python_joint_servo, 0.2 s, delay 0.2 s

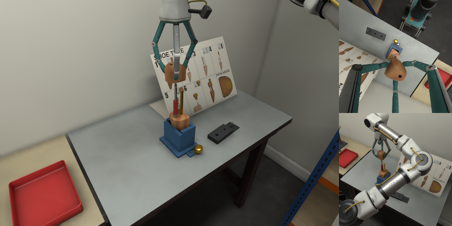R joints 117 35 -87 108 112 -100 -7, 543 -90 303, 0 -1 -100, 13 99 -1, 46, tips 0 -28 198, 26 15 199, -26 15 199. Torso joints 276. Base. Camera 112 298 577, 61 -52 -59, -65 -76 -1
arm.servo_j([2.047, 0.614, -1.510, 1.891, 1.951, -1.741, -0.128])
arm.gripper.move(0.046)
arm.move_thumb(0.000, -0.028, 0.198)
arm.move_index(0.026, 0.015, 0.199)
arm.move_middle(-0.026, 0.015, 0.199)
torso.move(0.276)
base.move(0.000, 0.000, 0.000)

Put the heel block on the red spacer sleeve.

arm.servo_j([2.040, 0.647, -1.513, 1.916, 1.947, -1.745, -0.126])
arm.gripper.move(0.031)
arm.move_thumb(0.000, -0.018, 0.195)
arm.move_index(0.011, 0.006, 0.195)
arm.move_middle(-0.010, 0.006, 0.194)
